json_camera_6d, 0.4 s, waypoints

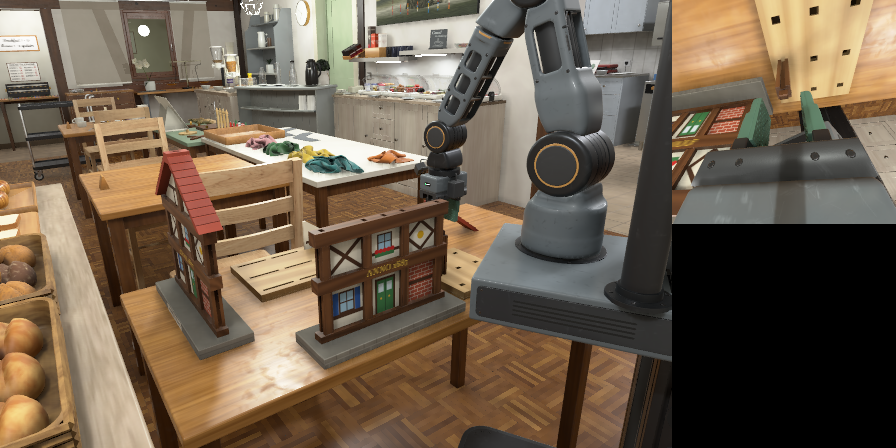R 245 -16 1094, 4 94 34, 84 -21 49, 40. Base. Camera 521, -4 -94 -33
{"arm": {"position": [0.245, -0.016, 1.094], "rotation": [-0.536, -0.263, 0.803, 0.843, -0.212, 0.494], "gripper": 0.040}, "base": [0.000, 0.000, 0.000]}

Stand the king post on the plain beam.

{"arm": {"position": [0.247, 0.029, 1.110], "rotation": [-0.530, -0.267, 0.805, 0.847, -0.210, 0.488], "gripper": 0.040}, "base": [0.000, 0.000, 0.000]}
